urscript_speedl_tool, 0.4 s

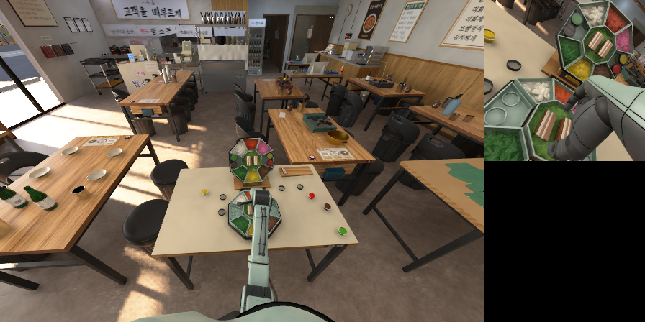R 68 790 543, 1 100 0, 2 0 100, 48, tips 19 10 149, 19 102 150, 8 52 89, -14 48 80. Base. Head 38 40. Camera 1684, 0 64 77, 100 0 0

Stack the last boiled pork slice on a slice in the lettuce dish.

speedl(in_tool([-0.053, -0.005, -0.013, 0.01, 0.02, 0.19]), a=5)
rq_move(140)
set_thumb([0.000, 0.000, 0.000])
set_index([0.000, 0.000, 0.000])
set_middle([0.000, 0.000, 0.000])
set_ring([0.000, 0.000, 0.000])
set_base([0.000, 0.000, 0.000])
set_head([0.00, 0.00])
